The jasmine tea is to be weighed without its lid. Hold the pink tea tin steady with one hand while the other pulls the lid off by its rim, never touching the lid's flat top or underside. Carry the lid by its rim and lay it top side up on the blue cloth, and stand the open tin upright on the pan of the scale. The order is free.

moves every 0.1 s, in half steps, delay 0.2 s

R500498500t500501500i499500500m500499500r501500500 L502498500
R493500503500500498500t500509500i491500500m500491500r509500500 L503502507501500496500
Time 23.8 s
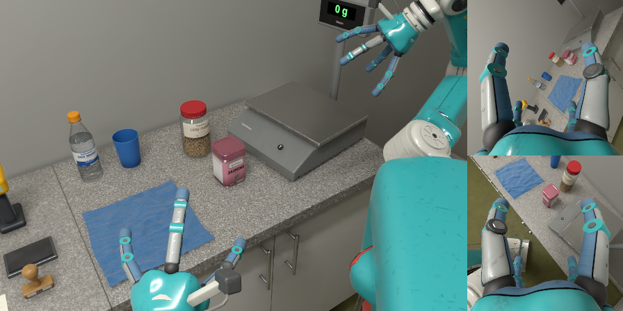C537 R569587451433573514561544566126t500427623i572500623m500572623r428500623e643605468 L483595337505507600599509494126t500573623i573500623m500427623r427500623e492656256

R479504506499502494500t500512500i488500500m500488500r512500500 L508508519502500491500
R456508514495502487500t500511500i489500500m500489500r511500500 L513520538503500483500
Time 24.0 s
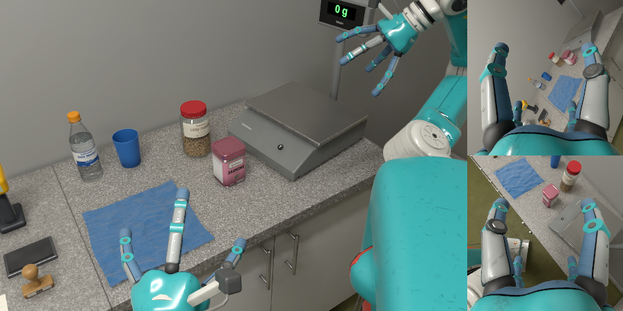C537 R568587451433573514561543566126t500428623i572500623m500572623r428500623e643605468 L484595337505507600599509494126t500573623i573500623m500427623r427500623e492656256

R431516521494502481500t500504500i499500500m500499500r501500500 L519532557505498475500
R415524526494502477500t500508502i486500502m500485502r515500502 L526540570508498466500
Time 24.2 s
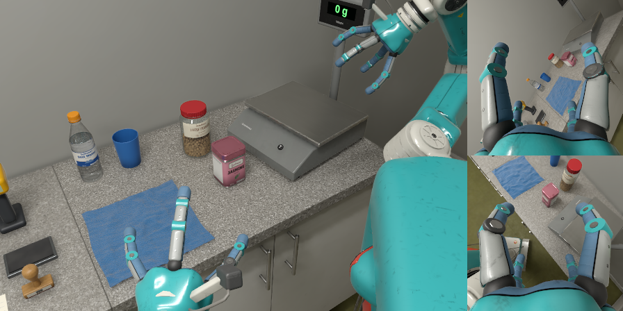C537 R564589453437577513564541565110t500438623i561500624m500561624r439500624e639601470 L485598341506506600600502494126t500573623i573500623m500427623r427500623e492659258

R410528527493504475500t500498500i497500500m500497500r503500500 L529542576509498464500
R410532527493504475500t500500499i498500499m500498499r502500499 L529542578509498464500e529552558
